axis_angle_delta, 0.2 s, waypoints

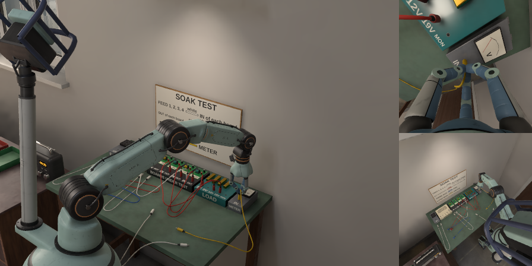R 611 -248 92, 1 -1 -100, 50 -87 1, 0, tips 0 -6 145, 6 4 145, -7 7 146. Base. Camera -752 -960 1131, 74 51 -45, 58 -81 3

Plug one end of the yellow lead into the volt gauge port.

position: -0.1 0.0 -0.6; thumb: 0.0 1.6 -1.0; index: -0.2 -0.1 -0.1; middle: 1.1 -1.4 -0.8
base: 0.0 0.0 0.0
